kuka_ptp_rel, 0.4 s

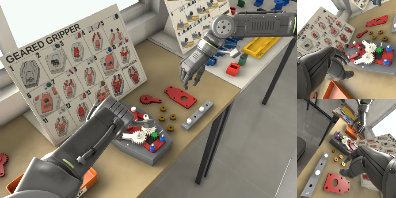R joints 101 77 -106 109 118 -56 -47, 455 -277 114, 0 3 -100, 36 93 3, 11, tips 13 22 105, 13 57 105, 6 36 61, -8 35 54, -18 32 49. L joints 111 27 -119 106 75 -38 48, 519 4 111, -1 0 -100, -75 66 1, 26, tips 13 -20 105, 20 -59 105, 5 -59 105, -8 -34 56, -18 -33 50. Torso joints 605. Base. Camera 200 315 701, 40 -57 -72, -81 -59 1

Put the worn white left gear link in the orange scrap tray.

R: PTP_REL {A1 0.71, A2 -1.20, A3 1.02, A4 -0.60, A5 -1.49, A6 -0.68, A7 3.29}
R: GRIP(11.7)
R: SET_ring({ring_x 0.1, ring_y -1.2, ring_z 1.4})
L: PTP_REL {A1 -5.50, A2 -3.04, A3 2.86, A4 -7.22, A5 12.10, A6 2.43, A7 -23.59}
